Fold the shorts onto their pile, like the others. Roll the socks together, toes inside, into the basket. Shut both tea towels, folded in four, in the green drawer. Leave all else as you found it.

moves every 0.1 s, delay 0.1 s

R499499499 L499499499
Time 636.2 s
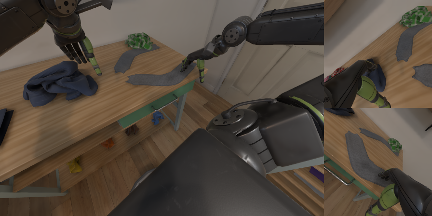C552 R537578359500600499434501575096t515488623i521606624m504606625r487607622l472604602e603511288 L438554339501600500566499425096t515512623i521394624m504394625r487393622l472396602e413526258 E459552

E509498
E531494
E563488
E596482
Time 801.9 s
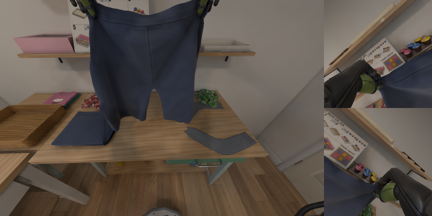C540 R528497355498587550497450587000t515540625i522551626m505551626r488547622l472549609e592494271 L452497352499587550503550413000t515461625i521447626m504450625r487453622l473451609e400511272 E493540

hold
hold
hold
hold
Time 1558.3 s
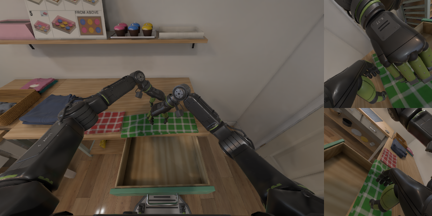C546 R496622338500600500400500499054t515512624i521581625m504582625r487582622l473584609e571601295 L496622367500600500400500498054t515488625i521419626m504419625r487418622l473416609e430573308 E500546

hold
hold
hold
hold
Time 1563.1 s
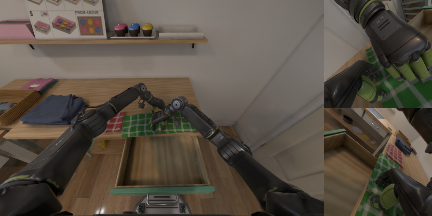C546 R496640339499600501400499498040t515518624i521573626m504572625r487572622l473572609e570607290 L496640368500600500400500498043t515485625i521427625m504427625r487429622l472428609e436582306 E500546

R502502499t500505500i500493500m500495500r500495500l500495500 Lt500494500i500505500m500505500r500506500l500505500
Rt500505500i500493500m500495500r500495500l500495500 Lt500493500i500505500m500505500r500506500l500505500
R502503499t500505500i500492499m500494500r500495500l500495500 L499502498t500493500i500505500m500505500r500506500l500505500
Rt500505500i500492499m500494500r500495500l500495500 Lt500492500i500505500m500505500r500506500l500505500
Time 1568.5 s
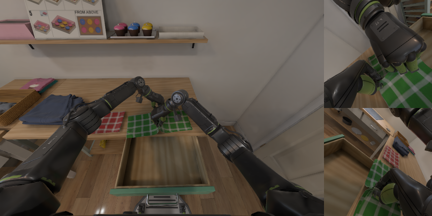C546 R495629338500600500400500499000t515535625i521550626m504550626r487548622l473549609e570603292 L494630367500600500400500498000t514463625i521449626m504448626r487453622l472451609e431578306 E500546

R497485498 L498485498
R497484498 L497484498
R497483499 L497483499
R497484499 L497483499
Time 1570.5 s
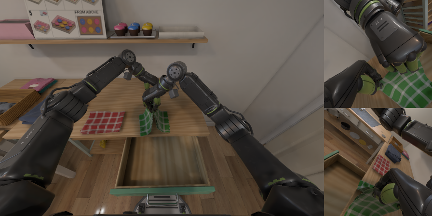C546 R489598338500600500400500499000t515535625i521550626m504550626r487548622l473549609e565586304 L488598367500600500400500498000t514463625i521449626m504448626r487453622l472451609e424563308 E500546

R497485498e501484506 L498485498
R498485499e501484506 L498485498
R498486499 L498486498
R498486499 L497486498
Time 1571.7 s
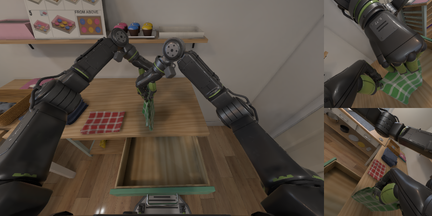C546 R485579338500600500400500499000t515535625i521550626m504550626r487548622l473549609e564570309 L484579367500600500400500498000t514463625i521449626m504448626r487453622l472451609e424553308 E500546

hold
hold
hold
hold
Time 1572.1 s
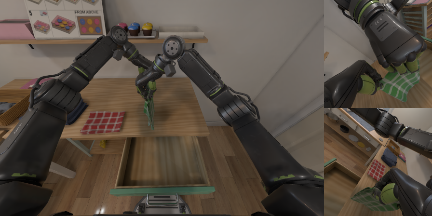C546 R485579338500600500400500499000t515535625i521550626m504550626r487548622l473549609e564569309 L484579366500600500400500498000t514463625i521449626m504448626r487453622l472451609e424553308 E500546

R501499498
L501499498
hold
hold
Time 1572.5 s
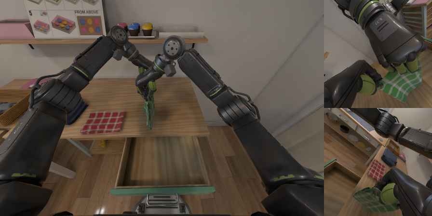C546 R485579338500600500400500499000t515535625i521550626m504550626r487548622l473549609e564569309 L484579366500600500400500498000t514463625i521449626m504448626r487453622l472451609e424553308 E500546

hold
hold
hold
hold
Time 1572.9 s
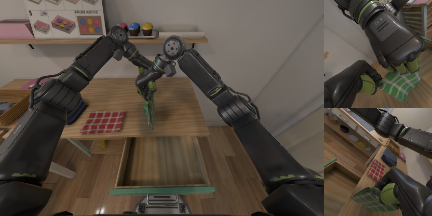C546 R485579338500600500400500499000t515535625i521550626m504550626r487548622l473549609e564569309 L484579366500600500400500498000t514463625i521449626m504448626r487453622l472451609e424553308 E500546

hold
hold
hold
hold
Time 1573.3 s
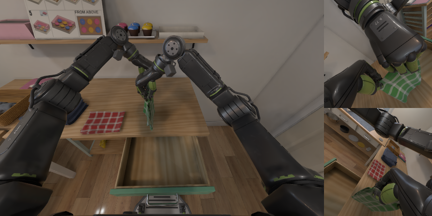C546 R485579338500600500400500499000t515535625i521550626m504550626r487548622l473549609e564569309 L484579366500600500400500498000t514463625i521449626m504448626r487453622l472451609e424553308 E500546

hold
hold
hold
hold
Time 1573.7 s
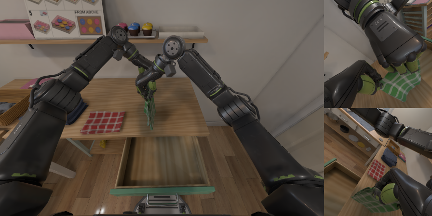C546 R485579338500600500400500499000t515535625i521550626m504550626r487548622l473549609e564569309 L484579366500600500400500498000t514463625i521449626m504448626r487453622l472451609e424553308 E500546

hold
hold
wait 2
B495500500
B482499500
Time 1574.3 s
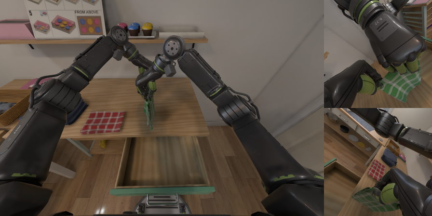C546 R485579338500600500400500499000t515535625i521550626m504550626r487548622l473549609e564569308 L484579366500600500400500498000t514463625i521449626m504448626r487453622l472451609e424553308 E500546

B466498500
B454497500
L501494490 B449496500
B451497500
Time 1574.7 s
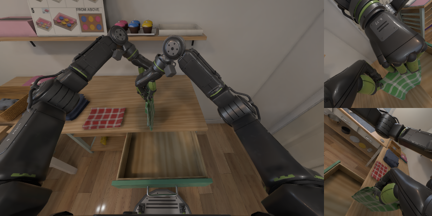C546 R485578336500600500400500499000t515535625i521550626m504550626r487548622l473549609e565569304 L485578365500600500400500498000t514463625i521449626m504448626r487453622l472451609e423553303 E500546

B461498500
B476499500
hold
hold
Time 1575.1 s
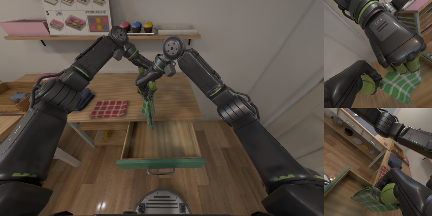C545 R485578339500600500400500499000t515535625i521550626m504550626r487548622l473549609e563569313 L484578368500600501400500498000t514463625i521449626m504448626r487453622l472451609e424553312 E500546

R500501504499500500500
hold
hold
hold
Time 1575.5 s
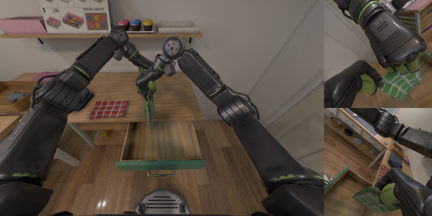C546 R485579338500600499400500499000t515535625i521550626m504550626r487548622l473549609e564569307 L484579366500600499400500498000t514463625i521449626m504448626r487453622l472451609e424553307 E500546

hold
hold
hold
hold
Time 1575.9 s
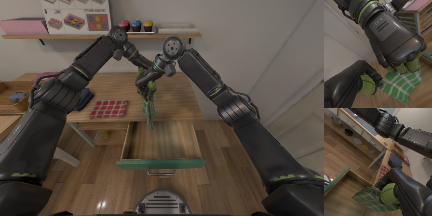C546 R485578338500600499400500499000t515535625i521550626m504550626r487548622l473549609e564569310 L484578366500600500400500498000t514463625i521449626m504448626r487453622l472451609e424553309 E500546

hold
R499499494 L499499494
R498500492 L498500491
R497501491 L497500491
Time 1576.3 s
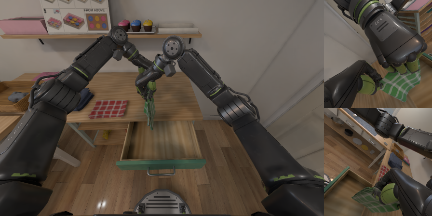C546 R484579337500600499400500499000t515535625i521550626m504550626r487548622l473549609e564569309 L484579365500600500400500498000t514463625i521449626m504448626r487453622l472451609e422554308 E500546

R497501492 L497501492
R497502490 L497502490
R497502487 L496502487
R497502485501499500500 L496502485
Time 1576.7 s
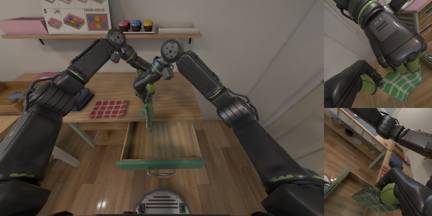C546 R483580334500600499400500499000t515535625i521550626m504550626r487548622l473549609e564570309 L483580362500600500400500498000t514463625i521449626m504448626r487453622l472451609e419555307 E500546

R496502485 L496502485
R496503486 L496502485
R496503486 L496503486
R497503486 L497503486
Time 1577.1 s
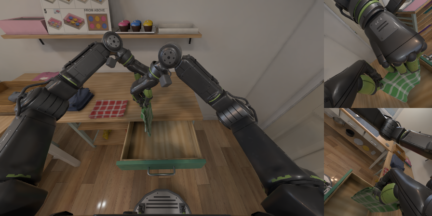C546 R481581328500600500400500498000t515535625i521550626m504550626r487548622l473549609e564573308 L480581356500600500400500498000t514463625i521449626m504448626r487453622l472451609e412558304 E500546

R497502486 L497503486
R497502486 L496502485
R496502485 L496502485
R496503485 L496502486
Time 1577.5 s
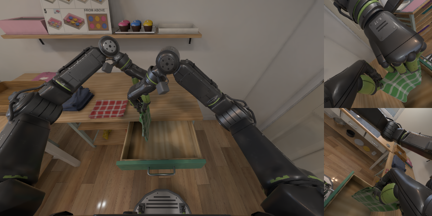C546 R479583323500600500400500498000t515535625i521550626m504550626r487548622l473549609e564574308 L479583351500600500400500498000t514463625i521449626m504448626r487453622l472451609e408560301 E500546

R496503486 L497502486
R497502486 L497503486
R497502487 L497503487e491501494
R494505490 L494505490e491500494
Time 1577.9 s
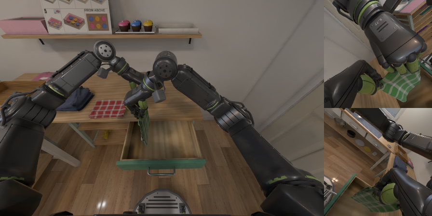C546 R477584316500600500400500498000t515535625i521550626m504550626r487548622l473549609e563576308 L477585345500600500400500498000t514463625i521449626m504448626r487453622l472451609e402562298 E500546

R492507494 L492506494
R491508496 L491508496
R492508497 L492508497
R492508497 L492508497
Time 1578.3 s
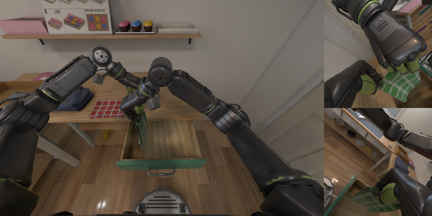C546 R473588314500600500400500498000t515535625i521550626m504550626r487548622l473549609e560578307 L473588342500600500400500498000t514463625i521449626m504448626r487453622l472451609e399564295 E500546

R492508497 L492508497
R492508496 L492507496
R491507496 L492508496
R491508496 L491508497
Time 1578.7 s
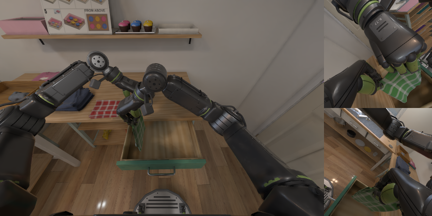C546 R470592313500600500400500498000t515535625i521550626m504550626r487548622l473549609e558580307 L470592342500600500400500498000t514463625i521449626m504448626r487453622l472451609e396565293 E500546

R492508497 L491507497
R492508497 L492507496
R492508497 L492508496
R493509497 L493510497
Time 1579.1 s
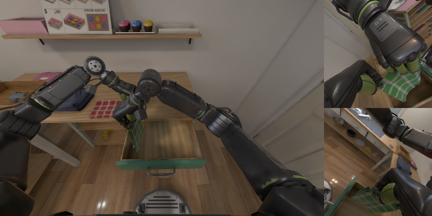C546 R466595312500600500400500498000t515535625i521550626m504550626r487548622l473549609e555582306 L465595341500600500400500498000t514463625i521449626m504448626r487453622l472451609e394567290 E500546

R494510498 L494511499
R494511499 L494511499
R494512499 L494511499
R494512499 L494512499
